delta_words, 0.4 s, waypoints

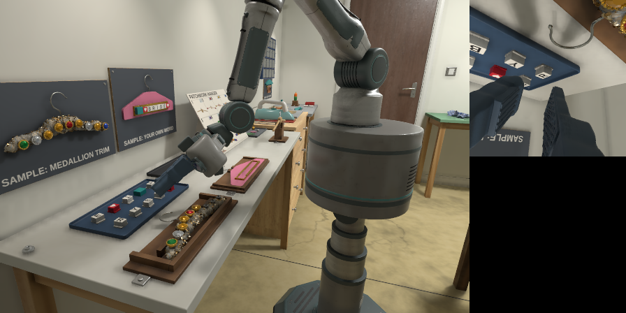R -176 260 608, -73 64 -25, 20 -15 -97, 25. Base. Camera 350, 0 29 96, 100 0 0

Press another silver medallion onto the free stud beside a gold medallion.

R left 151 down 15 near 12 tipaway 1 cw 22 tipleft 2 B500500500
